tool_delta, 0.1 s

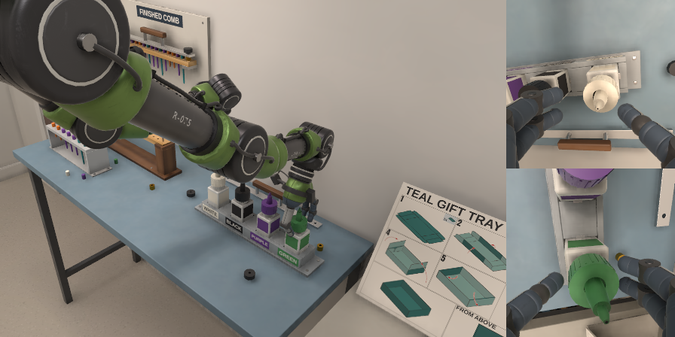R 138 683 892, 11 98 14, 63 -18 76, 53, tips 0 -35 145, 12 35 146, -12 35 147. L -83 627 1090, 10 98 -15, -56 19 81, 53, tips 0 36 145, 12 -35 147, -12 -35 147. Base. Camera 804, 1 50 86, 100 -3 0

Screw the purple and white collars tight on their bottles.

R499500500500513427501t500500500i500500500m500501500 L502512534499496475501t500500500i500499500m500500500 B500500500
